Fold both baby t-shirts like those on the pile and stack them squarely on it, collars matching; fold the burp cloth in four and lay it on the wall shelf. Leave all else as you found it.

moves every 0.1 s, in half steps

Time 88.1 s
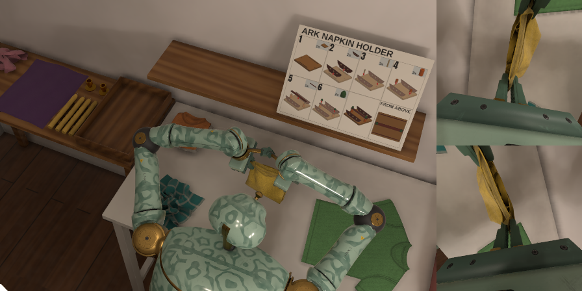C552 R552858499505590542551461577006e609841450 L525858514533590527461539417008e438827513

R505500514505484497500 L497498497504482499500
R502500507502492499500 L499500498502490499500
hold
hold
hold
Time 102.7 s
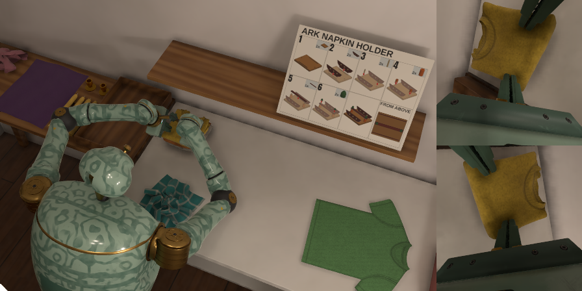C552 R472897575504587550542453578003e501888496 L447897586533587538474547416002e357855561

R505446512511502496500 L504446511511498496500
R507458514511502496500 L507458514509498496500
R504478509 L506478510507498498500
L501492502
hold
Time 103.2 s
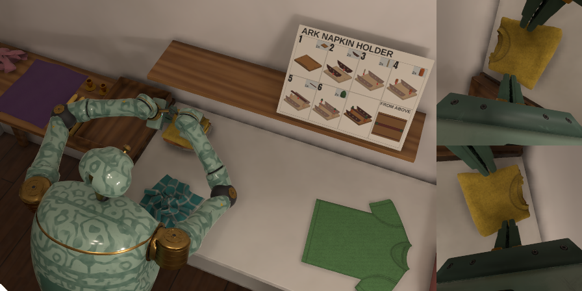C552 R473887578507583556541447574003e501884498 L448887589534583545476554419002e358851560

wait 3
R500500500 L498502500
R502500500
hold
R500500498
hold
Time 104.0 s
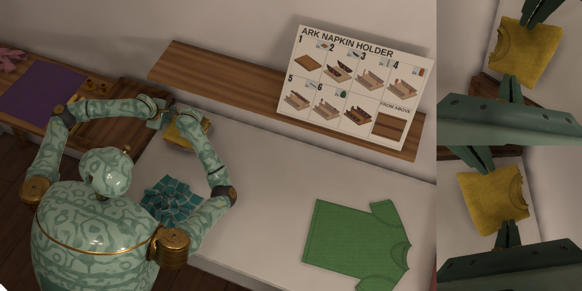C552 R474887578507583556541447574003e501884498 L448887589534583545476554419002e358851560

R499500498500500500505 L499498498500500500510
R499494487496500499500 L496494489498502501500
R499488471492500500508 L491490477493502504522
R500482449485498501500 L486484464487502509500
R503478429477496503507 L481478450484502515521
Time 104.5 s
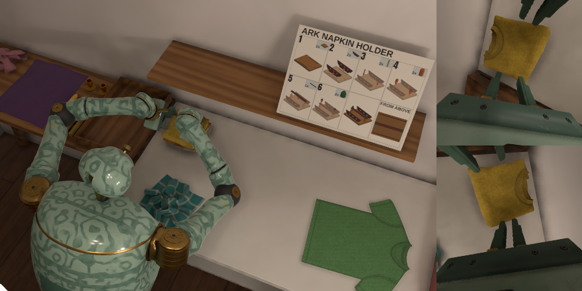C552 R473885570506587549541453578020e504881497 L446885583531587539473547416047e357848560

R507480417473496502500 L480480444482504516500
R510486414473498502504e559424467 L481486440479504518522
R513494413470498503500e556428462 L483492441479504520500
R515498411468498503504e549434460 L485496441478502522521
R519500412469498501500e543438457 L489502442478502522500
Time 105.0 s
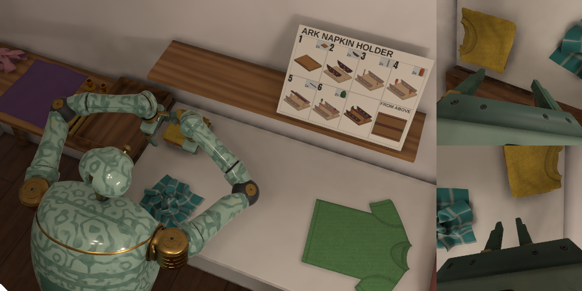C552 R477882547504597526539475589028e519863488 L441882567516597521464525410099e360840558

R522502415469500501500e540440452 L491502442478502522511
R520504427473500502500e531452458 L493502451481500518500
R515504444479500501500 L496504464487500513500
R510502467487500501500 L496504481492500508500
R503500486494500501505 L498500491
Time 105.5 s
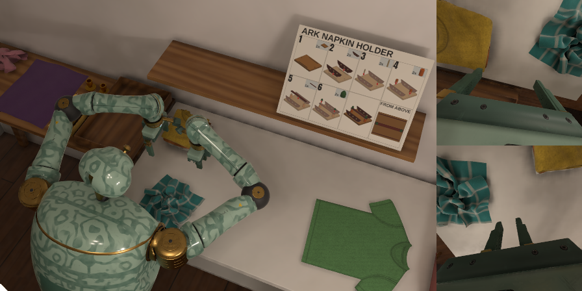C552 R481883533504600509539491592031e526853479 L440883558503600508462509408110e366835555

hold
R498498500500500500497
hold
hold
hold
B500498500
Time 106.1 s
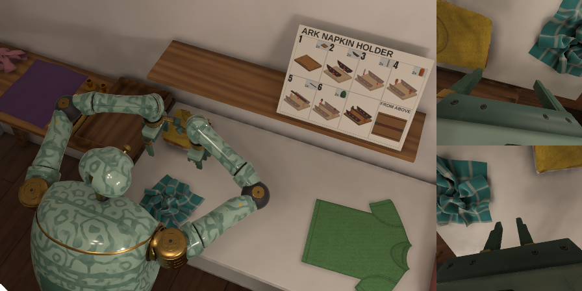C552 R481883533504600508539491592030e526853479 L440883558503600508462509408110e366835555

B499492500
B498485501
B497477501
B496470500
B495463501
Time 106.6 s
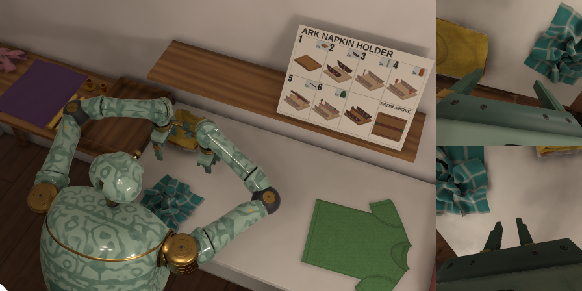C552 R491883527504600508539491592030e534853474 L450883552504600508462509408110e375835550

B495457501
B494452501
B494448501
B493444501
R500500498 B492441501
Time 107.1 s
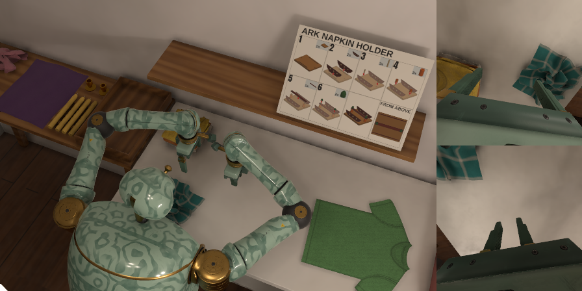C552 R515883513504600508538491592030e557853461 L474883538504600508462509408110e397835537

B492438501
B493437501
B493436502
B492437501
B492439501
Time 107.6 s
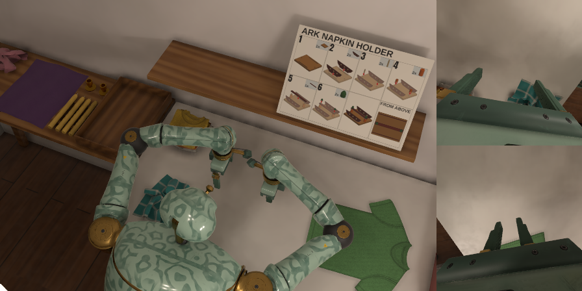C552 R545884496504600508538491592030e587853444 L504883521503600508463509408110e427835519

B493442501
B493444501
B493448501
B494454501
B495460501
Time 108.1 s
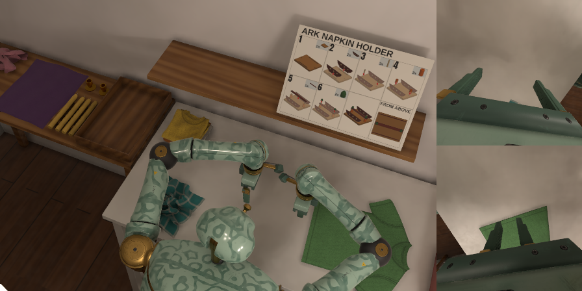C552 R569883482503600508538491592030e612853430 L528883507503600508463509408110e452835504

L498500501 B496466501
B497472500
B498479500
B498487501
B499494500
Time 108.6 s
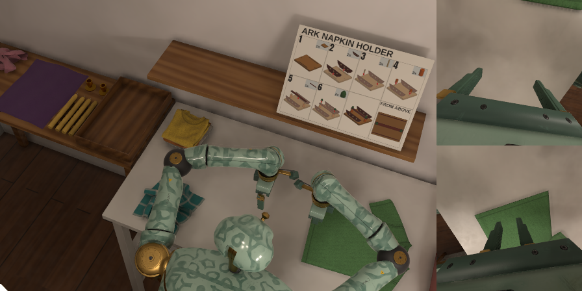C552 R579884477503600508537491592030e624853423 L538883501503600508463509407110e464835498

hold
hold
hold
hold
R507514504498498501519
R516534510496494501540
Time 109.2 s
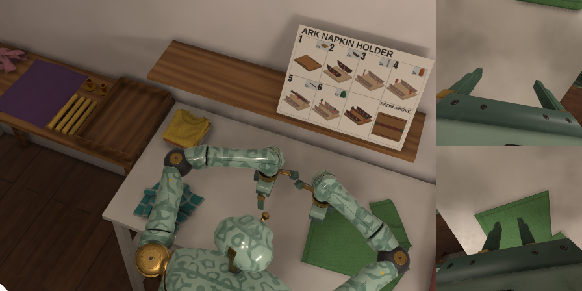C552 R580885477503600508537492593049e625854423 L538883501503600508463509407110e464835497

R521556515493492502540
R523570518491490504539
R516582512491490504500
R507582504494494501500e494570499
R502566499498496500500
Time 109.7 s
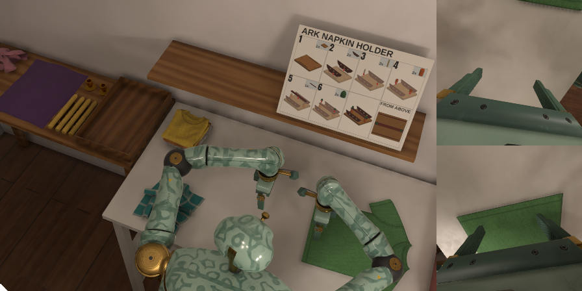C552 R584904480500600500530500595110e624870424 L538883501503600508463509407110e464835497

R500548500
R500536500
R498526500 L496498501500500500494
R487514501500502500500 L475500509
R476504505 L451500517498500500491
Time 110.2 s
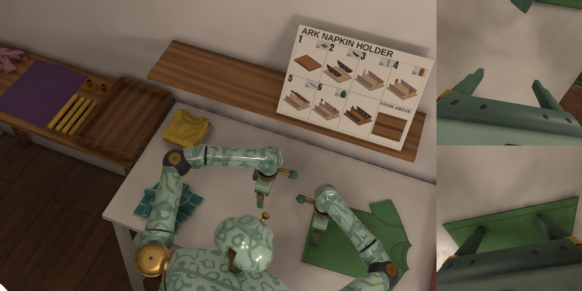C552 R584913481500600500529500596110e623877423 L536883502503600508463509407104e462835498

R469506511 L435500524
R466506512501502502500 L430498526499500498491
R460504511 L426498527499502498500
R458506513500504502500 L417498530496502499489
R453504516 L408500534496500499500
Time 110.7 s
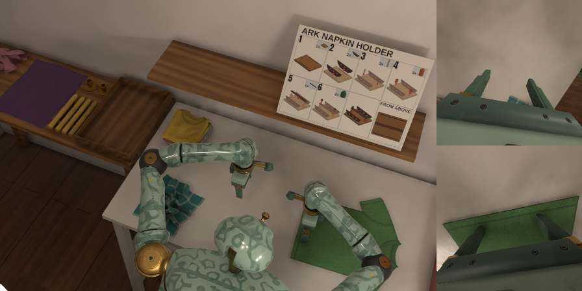C552 R576913484499600500530500595110e618876429 L518883508505600506462508408078e442838500

R446504518501504502500e468510529 L405500535497500497486
R440504521e462512532 L404498533
R435504522501504502500 L407498529496500499490
R431504523501504502500 L416500523496500499500
R428504526501504504500 L428500518497500497496
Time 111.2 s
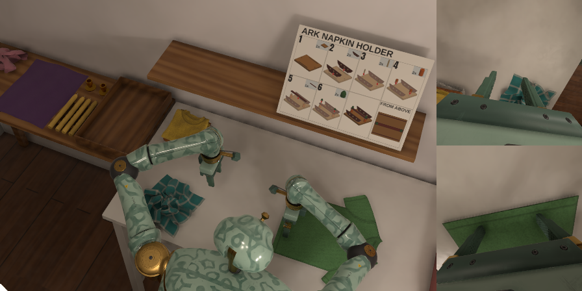C552 R560913489498600501534500594110e608876438 L493883517508600503463506407053e419843495

R426504527503502505500 L436500511497500497500
R421504529503502505500 L440500508496500499496
R421504530502502507500e439514533 L445500505
R423504529502502507500e436516528 L449502506498500500497
R424504527503502505500e436512526 L454502503496502499500
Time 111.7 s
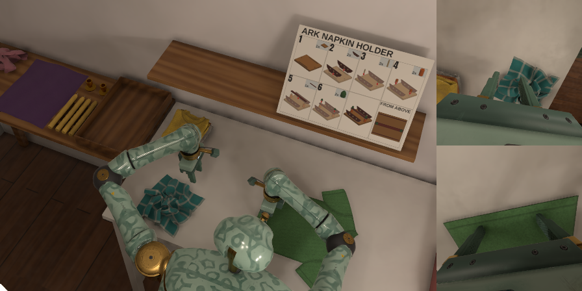C552 R539913498493600502536500593110e592877448 L475884520510599500462504407042e406847489

R426506527503502505500e437508522 L458502502496500499497
R430506526502502507500 L463502501496500499500
R434506525 L469502499498500500497
R439506524503500505500 L476504498499500498500
R445506522503500505500 L480504497
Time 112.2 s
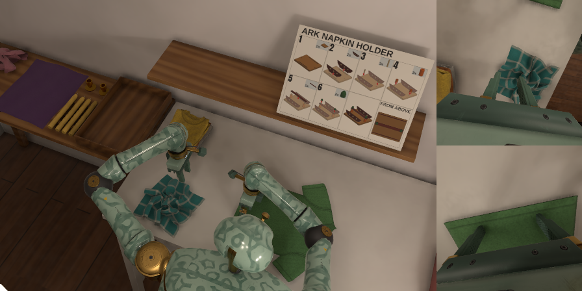C552 R521913505490599504537500593110e576876453 L465884520512599497462502407036e400849484

R450506519503502505500 L484504496498500500500
R455506516503502505500 L489502495498500500497
R461506515 L491502496498500500507
R466506514 L493502496498500500500
R468506513503500503500 L495502497498500500500
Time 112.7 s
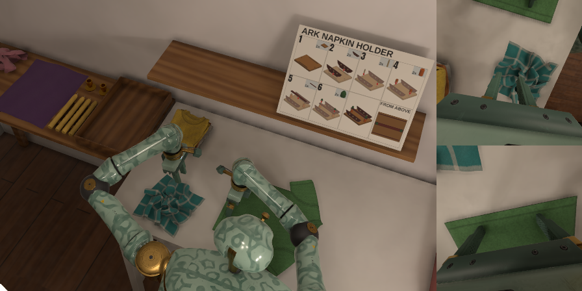C552 R510912509487599505538500593110e565875455 L462885519513599496462501407033e397850482

R472506512 L497502497498500500500
R484506506501502502500
L498500500500500500503
hold
L500498500500500500495
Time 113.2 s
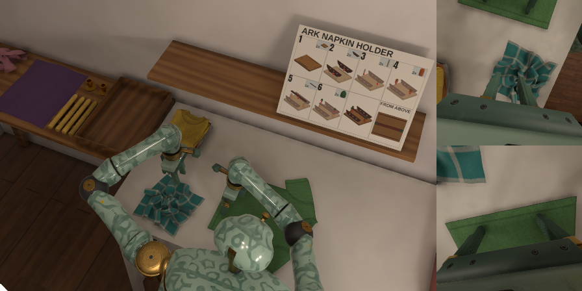C552 R506912511486599506538500592110e561874455 L461886518513599495462500408036e397850482

R498504500
R500488500
R505468497500500500490 L500500498
R522448487501500496490 L506500493501500502500
R539438476499500494477 L511500490
